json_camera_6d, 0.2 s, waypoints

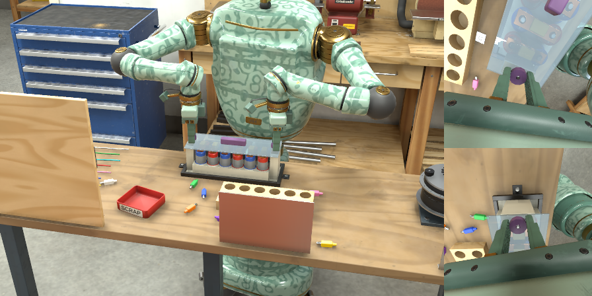R -96 -36 1722, 1 87 48, 3 -48 87, 27. L 167 -11 1669, 1 88 48, 3 -48 87, 25. Base. Camera 917, -1 -87 -49
{"right": {"position": [-0.096, -0.036, 1.722], "rotation": [-0.999, -0.003, 0.032, 0.029, -0.484, 0.874], "gripper": 0.027}, "left": {"position": [0.167, -0.011, 1.669], "rotation": [-1.000, -0.006, 0.029, 0.028, -0.483, 0.875], "gripper": 0.025}, "base": [0.000, 0.000, 0.000]}

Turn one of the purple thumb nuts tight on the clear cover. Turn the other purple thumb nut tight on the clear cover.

{"right": {"position": [-0.095, -0.036, 1.722], "rotation": [-0.936, -0.161, 0.314, 0.353, -0.457, 0.817], "gripper": 0.000}, "left": {"position": [0.166, -0.011, 1.669], "rotation": [-0.936, -0.163, 0.312, 0.352, -0.456, 0.817], "gripper": 0.000}, "base": [0.000, 0.000, 0.000]}
